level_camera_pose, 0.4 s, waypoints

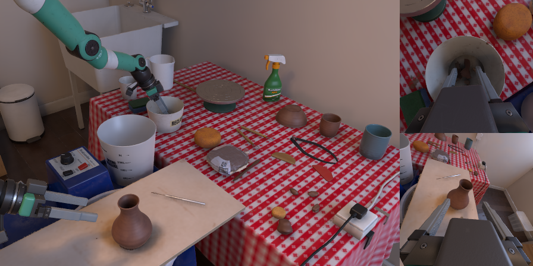R -242 588 560, 81 51 30, 50 -31 -81, 80. L -121 736 1239, 43 90 9, 21 0 -98, 46. Base. Camera 799, 1 56 83, 100 -2 0
R440647390581551530550469419080 L470684560543590509521500402046 B500500500

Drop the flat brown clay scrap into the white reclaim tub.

L467672559556580522524509403046
